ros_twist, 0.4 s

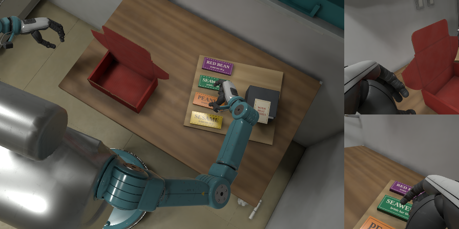R 492 -348 93, -7 49 -87, 99 15 0, 45, tips 15 6 124, 15 88 126, 6 44 74. L 419 253 213, -5 -47 -88, -87 46 -20, 24, tips 15 -27 124, 21 -65 125, 4 -67 125. Base. Camera 34 -368 1328, 25 11 -96, 38 -92 0

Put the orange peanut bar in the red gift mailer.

right_twist: {linear: {x: -0.003, y: 0.001, z: -0.011}, angular: {x: 0.00, y: 0.00, z: 0.00}}
right_gripper: {position: 0.045}
right_thumb: {thumb_x: 0.000, thumb_y: 0.000, thumb_z: 0.000}
right_index: {index_x: 0.000, index_y: 0.000, index_z: 0.000}
right_middle: {middle_x: 0.000, middle_y: 0.000, middle_z: 0.000}
left_twist: {linear: {x: 0.001, y: 0.000, z: -0.001}, angular: {x: 0.01, y: 0.00, z: 0.00}}
left_gripper: {position: 0.026}
left_thumb: {thumb_x: 0.000, thumb_y: 0.018, thumb_z: 0.005}
left_index: {index_x: 0.000, index_y: -0.016, index_z: 0.004}
left_middle: {middle_x: 0.000, middle_y: -0.004, middle_z: 0.002}
cmd_vel: {linear: {x: 0.000, y: 0.000}, angular: {z: 0.000}}
